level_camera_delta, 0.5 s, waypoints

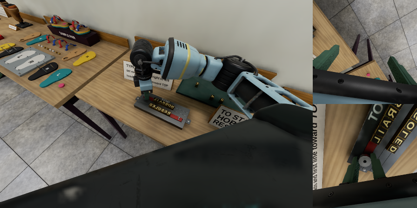R -49 400 325, -1 100 0, 19 0 -98, 26. L -363 127 135, 0 100 0, -95 0 -30, 110. Base. Head -17 56. Camera 440, 0 83 56, 100 0 0

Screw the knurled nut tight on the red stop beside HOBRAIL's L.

R500500500500500500515 L500500499501500500500 B500500500 E500500
